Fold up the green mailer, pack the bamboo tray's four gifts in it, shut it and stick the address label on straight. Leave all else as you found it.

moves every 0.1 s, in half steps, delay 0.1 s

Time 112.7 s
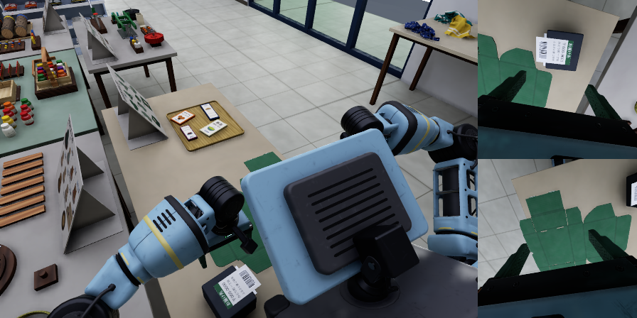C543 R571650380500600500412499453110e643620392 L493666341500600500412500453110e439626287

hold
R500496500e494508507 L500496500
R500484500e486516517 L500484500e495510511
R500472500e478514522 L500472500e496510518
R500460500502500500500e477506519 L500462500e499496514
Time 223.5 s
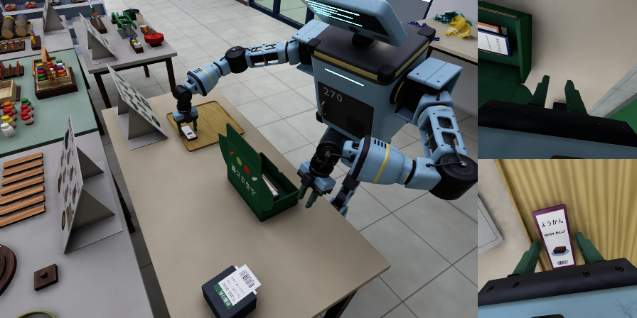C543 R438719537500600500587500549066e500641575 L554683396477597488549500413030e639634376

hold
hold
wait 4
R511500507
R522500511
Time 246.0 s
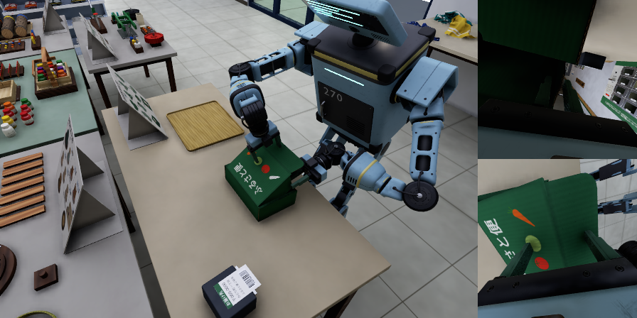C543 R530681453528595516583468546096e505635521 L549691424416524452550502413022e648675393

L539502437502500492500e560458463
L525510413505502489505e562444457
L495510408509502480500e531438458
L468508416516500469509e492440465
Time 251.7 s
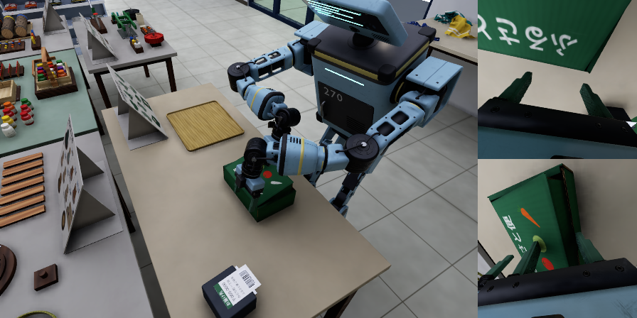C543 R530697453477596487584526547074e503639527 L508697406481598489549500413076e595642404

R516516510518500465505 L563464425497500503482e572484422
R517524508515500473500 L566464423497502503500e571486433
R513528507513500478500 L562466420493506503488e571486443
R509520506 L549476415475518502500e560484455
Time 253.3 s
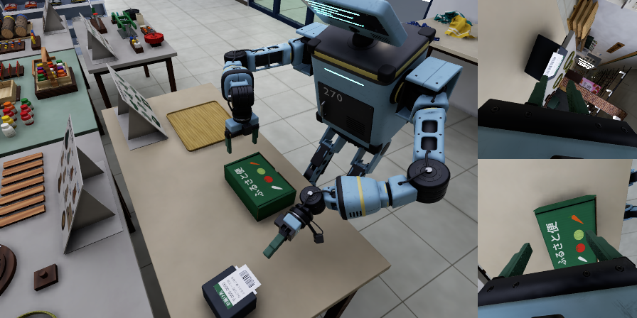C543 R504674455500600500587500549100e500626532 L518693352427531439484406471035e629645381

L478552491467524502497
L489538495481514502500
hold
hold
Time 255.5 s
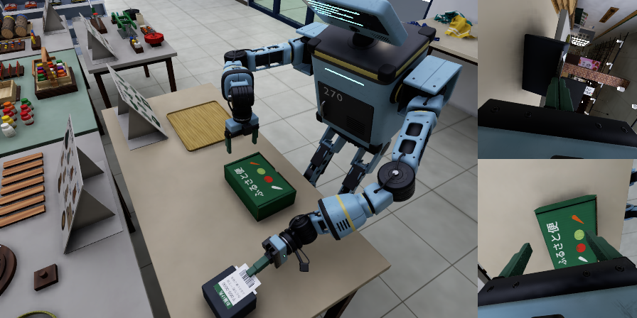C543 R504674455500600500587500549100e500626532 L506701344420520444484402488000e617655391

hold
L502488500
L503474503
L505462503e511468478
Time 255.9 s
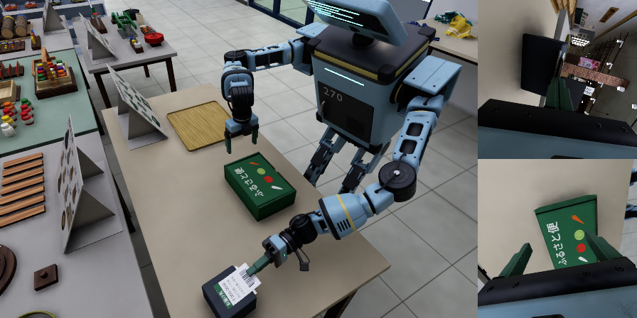C543 R504674455500600500587500549100e500626532 L507698344420520444483402488000e619653389

L505458503
L505448505
L510444511
L521446532
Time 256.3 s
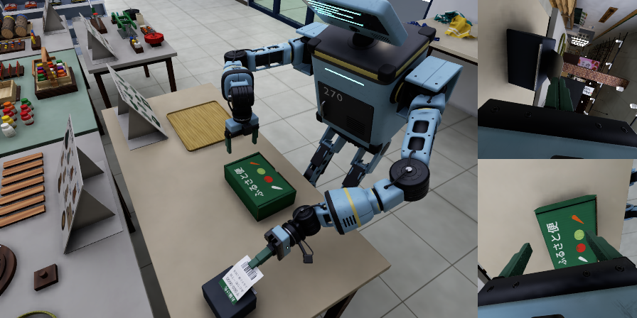C543 R504674455500600500587500549100e500626532 L508687346420520444483402488000e623645384

L532458555500502500500
L540478575500504500500e542478477
L547492589500504500500e539488483
L547500595500504500500e536500488
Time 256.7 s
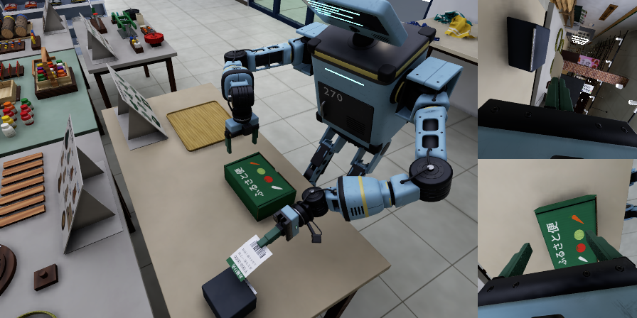C543 R505674455500600500587500549100e500627532 L517682361419521446483402488000e632640379

L547500595500504500500e530506493
L549502596500504500500e524508495
L549500596500504502500e519510498
L549502598500506502500e512516501
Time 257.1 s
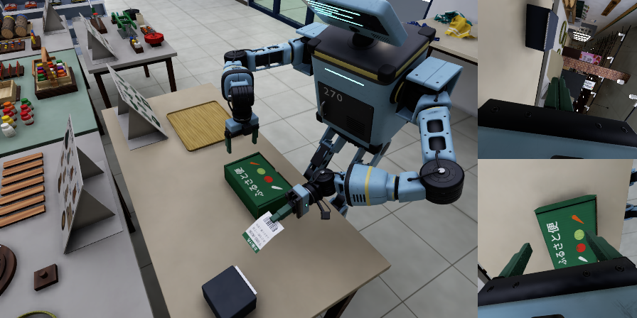C543 R505674455500600500587500549100e500626532 L528682382417521448482402489000e638641378

L545500597e503518503
L538504599500504500500e488524509
L525502603e472528516
L508504607500502500500e448534527
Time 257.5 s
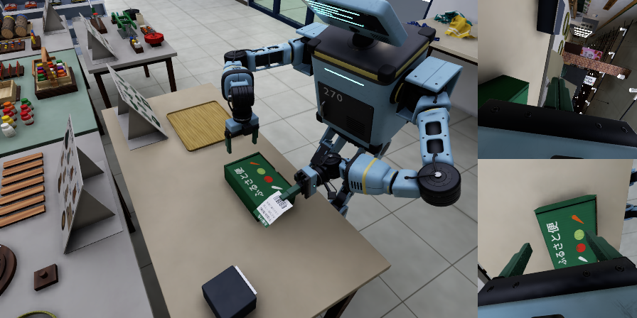C543 R505674455500600500587500549100e500626532 L537682404415521451482402490000e635646380

L489502606e432536537
L474504603e421538547
L466504601e417536556
L462506600e419534563
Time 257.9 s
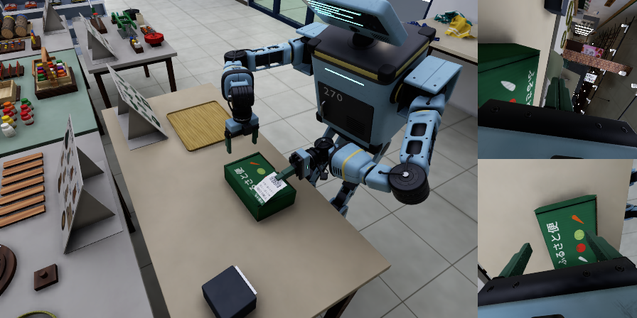C543 R504674455500600500587500549100e500627532 L532683427415521451482402490000e619654390

L460504599e424530570
L460504601e427528575
L463502594e437524574
L478502557500502500500e465514545
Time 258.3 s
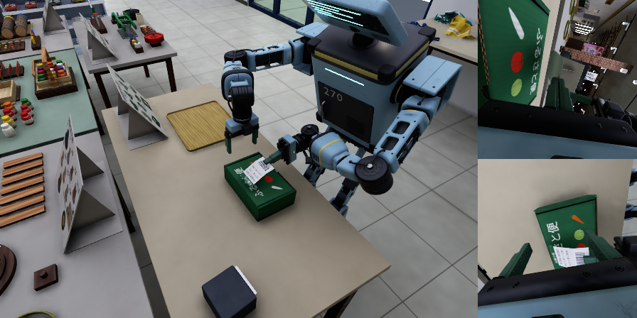C543 R504674455500600500587500549100e500626532 L524684446415521451482402490000e606659402

L494500517
hold
L500500498
R500502498500500500480 L500504500
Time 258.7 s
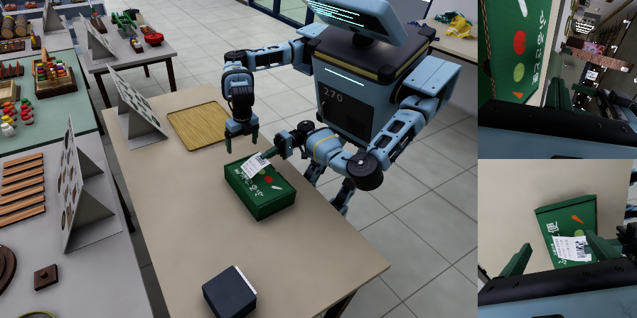C543 R505674455500600500587500549100e500626532 L523684451415521452482402490000e602661408

R503508488 L501516502
R505516479502500500461 L506530501
R508518473 L508532502
R508518473500500500470 L508530502
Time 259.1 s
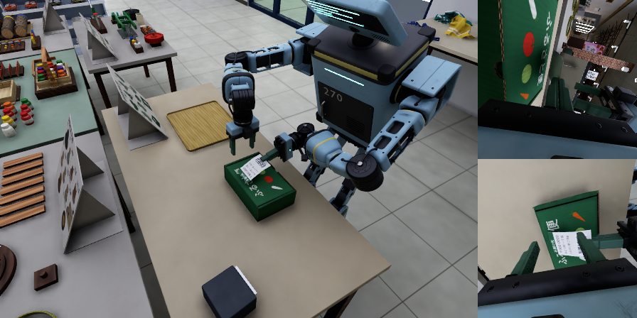C543 R506677451500600501587500549060e501628528 L523689451415521452482402490000e603664409

R506518473 L507526506
R506520475500500500474 L509526506
R508520473 L509526506e503508507
R508518473500500500474 L509524504
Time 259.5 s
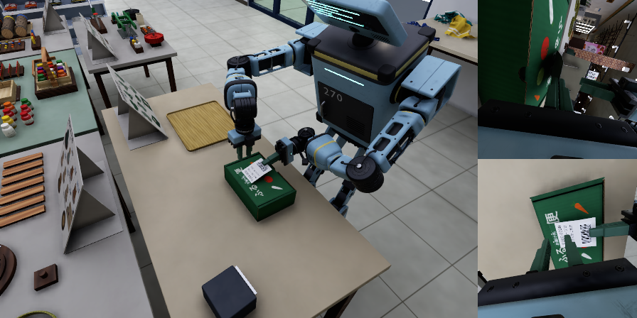C543 R507681445500600501587500549020e504630522 L525695452415521452482402490000e604666410

R506516473 L505514503
R506522475
R506542485
R507566497
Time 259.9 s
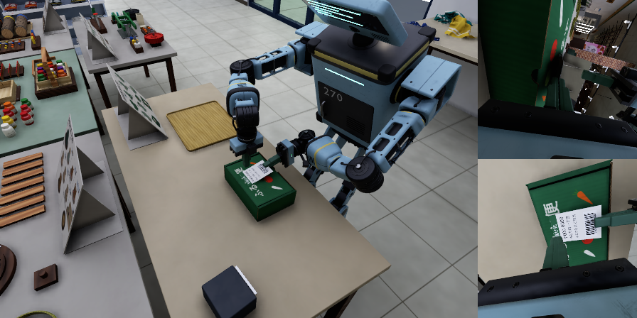C543 R509687440500600501587499549000e507633517 L526697452415521452482402490000e604667411

R505568503
R503560503
R502546500e503518503
R500536500e502510500 L500500498500500500513
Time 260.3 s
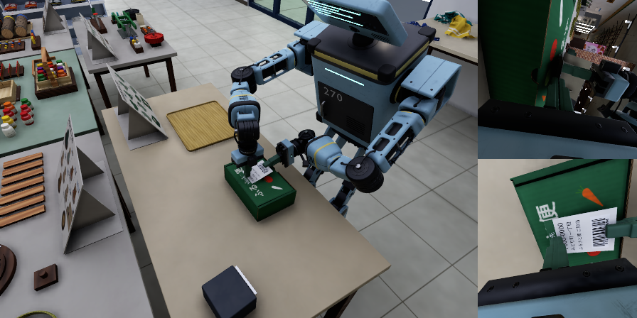C543 R509700441500600501587500549000e508639518 L526697453415521452482402490000e604667411

R500520500 L500494500
L502488500
R500512502500500500500 L515488508
L529492515
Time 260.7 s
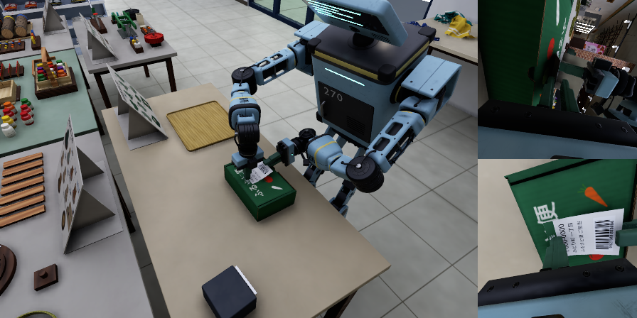C543 R509701440500600500587500549000e508639518 L527695453415521452482402490013e604667410

L536494521
L533494518e499504506
L520496511
hold
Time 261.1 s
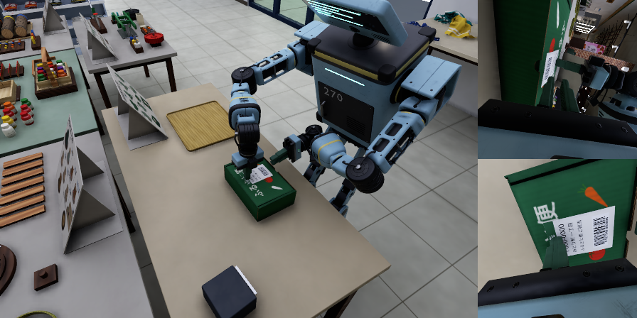C543 R509701440500600500587500549000e508639518 L534693457415521452482402490013e605668411

hold
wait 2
R507488506 L528492470
R518468510 L558484438500500500503
R535470517 L566480421e559472424
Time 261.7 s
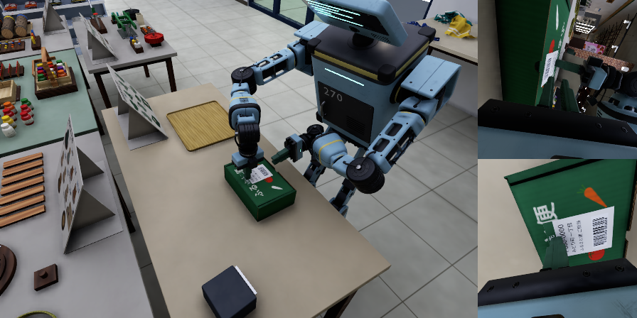C543 R510700441500600500587500549000e507638519 L538693453415521452482402490013e610667404

R547496526 L561482418500500502509e563464426
R532524520 L549488415e570460428
R509536506 L538490410500498500509e575456434
R502528500 L531492403e583450437
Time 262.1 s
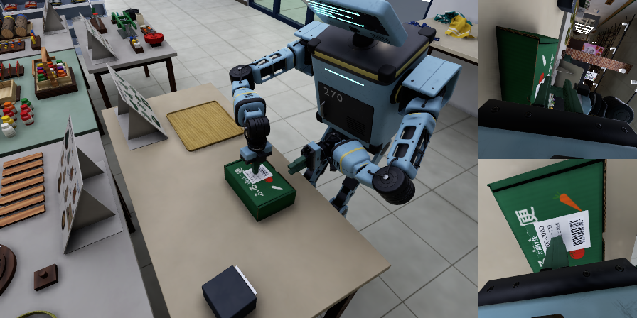C543 R517700445499600500587501549000e506640522 L551689435415520452482402490030e625658389

R502506500 L529494402500500500509e587448445
R503488503 L529492402e592446452
R511470507 L529492404500500500509e592448460
R524466512 L529490402e594446469
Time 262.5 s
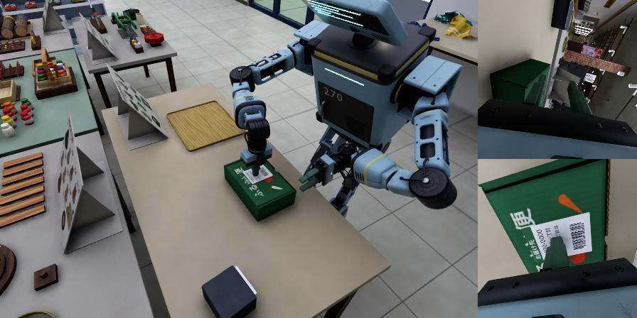C543 R518700446500600500587500549000e505639522 L557687413415520452482402490048e645646378

R536484521 L529494410e587454480
R533504518 L517494446
R525520514 L504498482
R512530509
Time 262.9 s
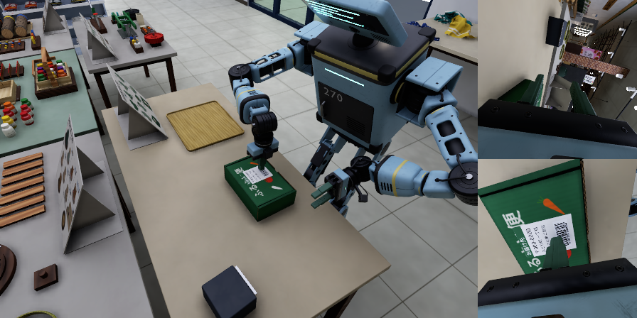C543 R525698449499600500587500549000e505640524 L562686398415520452482402490050e657640375

R503532503 L500502500
R500520500
hold
hold
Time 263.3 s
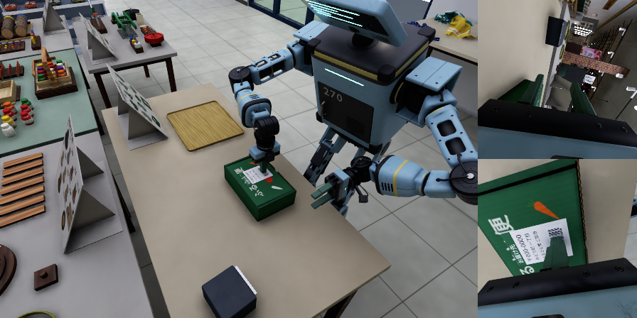C543 R526702450499600500587501549000e505642525 L562686398415520452482402490050e657640375

hold
hold
R501464504
R497426514500500500512e487458513
R481422539
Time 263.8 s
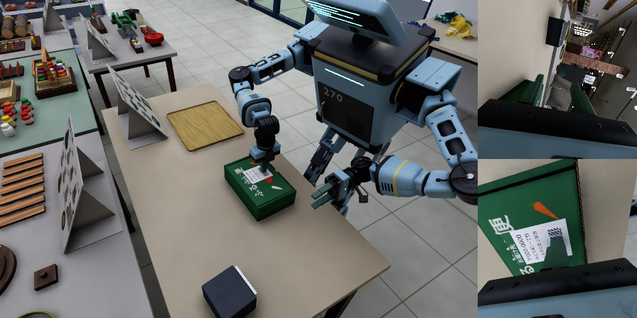C543 R526697451500600500587500549000e503638526 L562686398415521452482402490050e657640375

R467448568500500500519
R459470585
R456476588500500498512
R456480588
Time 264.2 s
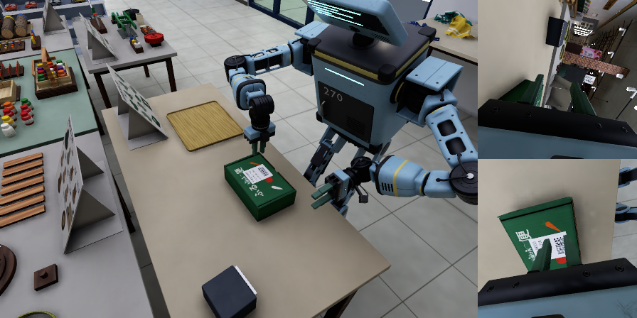C543 R518686466499600499587501549030e498633544 L562686398415521452482402490050e657640375

R456482588502500500512e490482594
R456482588e496482596
R456482590502500500512e502484595
R454484590e508484594
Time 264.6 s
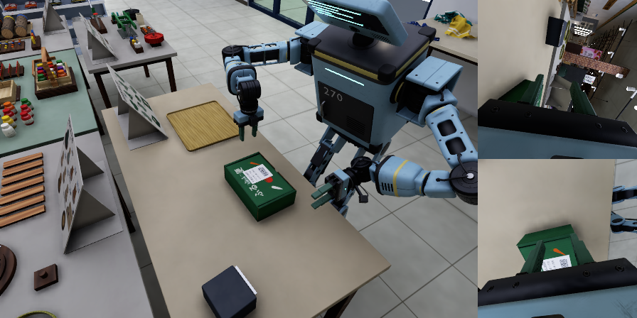C543 R508682485500600500587501549054e497630565 L562686398415521452482402490050e657640375

R458484583
R475488552
R492496517
hold
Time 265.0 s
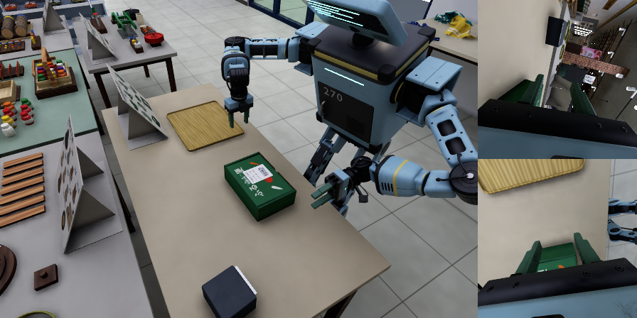C543 R501679500500600500587500549060e499628577 L562686398415520452482402490050e657640375

hold
hold
hold
hold
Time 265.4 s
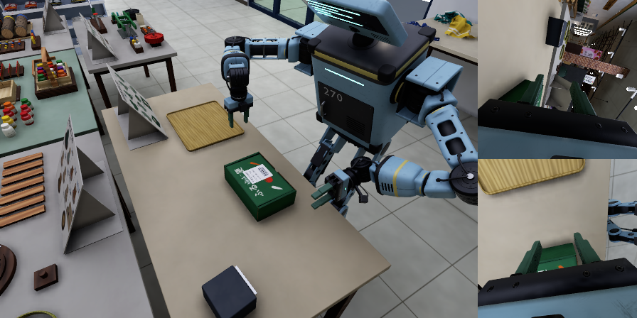C543 R501679499500600500587500549060e499628577 L562686398415521452482402490050e657640375

hold
hold
hold
hold
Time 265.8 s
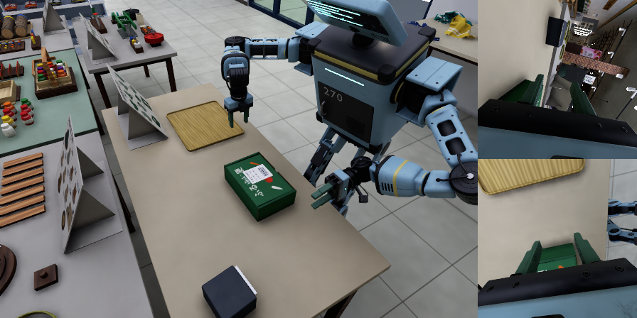C543 R501679499499600500587500549060e499628577 L562686398415521452482402490050e657640375

hold
hold
hold
hold
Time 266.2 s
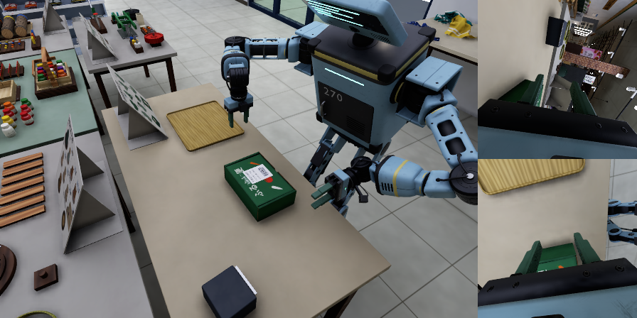C543 R501679499499600500587500549060e499628577 L562686398415521452482402490050e657640375

done
